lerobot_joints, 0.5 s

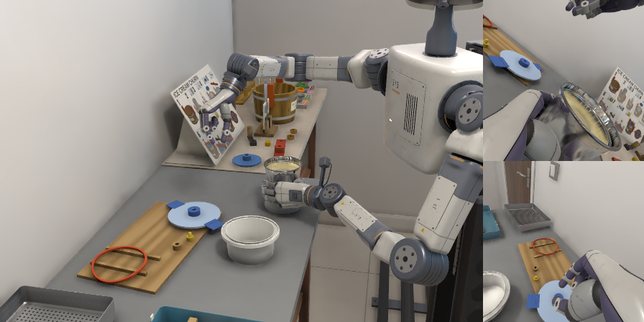R joints 67 66 -59 112 -105 59 -134, 561 -230 251, 1 38 -93, 99 11 5, 7, tips 15 31 124, 15 62 126, 6 44 75, -10 40 66, -21 39 60. L joints 26 10 -79 100 -30 -26 141, 366 -254 79, -11 -97 -21, -99 11 0, 88, tips 15 8 123, 20 -96 126, 4 -94 125, -13 -98 122, -28 -97 106. Torso joints 700. Base. Camera 843 1175 799, -22 -89 -40, -97 25 -3
{"right_j1.pos": 67.2, "right_j2.pos": 65.8, "right_j3.pos": -58.6, "right_j4.pos": 112.4, "right_j5.pos": -104.8, "right_j6.pos": 59.3, "right_j7.pos": -133.9, "right_grip.pos": 7, "right_thumb_x.pos": 15.2, "right_thumb_y.pos": 31.2, "right_thumb_z.pos": 124.2, "right_index_x.pos": 15.3, "right_index_y.pos": 62.0, "right_index_z.pos": 125.5, "right_middle_x.pos": 6.4, "right_middle_y.pos": 44.0, "right_middle_z.pos": 74.8, "right_ring_x.pos": -10.1, "right_ring_y.pos": 39.7, "right_ring_z.pos": 65.9, "right_little_x.pos": -21.4, "right_little_y.pos": 39.2, "right_little_z.pos": 59.6, "left_j1.pos": 25.9, "left_j2.pos": 9.9, "left_j3.pos": -79.3, "left_j4.pos": 99.7, "left_j5.pos": -29.5, "left_j6.pos": -26.0, "left_j7.pos": 140.7, "left_grip.pos": 91, "left_thumb_x.pos": 14.8, "left_thumb_y.pos": 7.8, "left_thumb_z.pos": 123.3, "left_index_x.pos": 20.2, "left_index_y.pos": -96.2, "left_index_z.pos": 125.6, "left_middle_x.pos": 3.6, "left_middle_y.pos": -93.6, "left_middle_z.pos": 125.5, "left_ring_x.pos": -12.8, "left_ring_y.pos": -98.1, "left_ring_z.pos": 121.9, "left_little_x.pos": -28.1, "left_little_y.pos": -97.2, "left_little_z.pos": 106.1, "t1.pos": 700.2, "forward.pos": 0.0, "left.pos": 0.0, "turn_left.pos": 0.0}

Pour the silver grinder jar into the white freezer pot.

{"right_j1.pos": 67.2, "right_j2.pos": 65.8, "right_j3.pos": -58.6, "right_j4.pos": 112.5, "right_j5.pos": -104.8, "right_j6.pos": 59.3, "right_j7.pos": -133.8, "right_grip.pos": 8, "right_thumb_x.pos": 14.9, "right_thumb_y.pos": 31.0, "right_thumb_z.pos": 124.0, "right_index_x.pos": 15.1, "right_index_y.pos": 62.5, "right_index_z.pos": 125.6, "right_middle_x.pos": 6.4, "right_middle_y.pos": 43.9, "right_middle_z.pos": 74.8, "right_ring_x.pos": -10.2, "right_ring_y.pos": 39.8, "right_ring_z.pos": 65.9, "right_little_x.pos": -20.7, "right_little_y.pos": 39.1, "right_little_z.pos": 59.8, "left_j1.pos": 33.1, "left_j2.pos": 20.1, "left_j3.pos": -78.3, "left_j4.pos": 111.8, "left_j5.pos": -21.2, "left_j6.pos": -33.7, "left_j7.pos": 138.2, "left_grip.pos": 76, "left_thumb_x.pos": 17.0, "left_thumb_y.pos": -35.6, "left_thumb_z.pos": 123.3, "left_index_x.pos": 20.6, "left_index_y.pos": -71.2, "left_index_z.pos": 126.6, "left_middle_x.pos": 4.1, "left_middle_y.pos": -81.8, "left_middle_z.pos": 124.6, "left_ring_x.pos": -12.4, "left_ring_y.pos": -90.0, "left_ring_z.pos": 122.8, "left_little_x.pos": -28.1, "left_little_y.pos": -93.1, "left_little_z.pos": 108.1, "t1.pos": 700.4, "forward.pos": 0.0, "left.pos": 0.0, "turn_left.pos": 0.0}
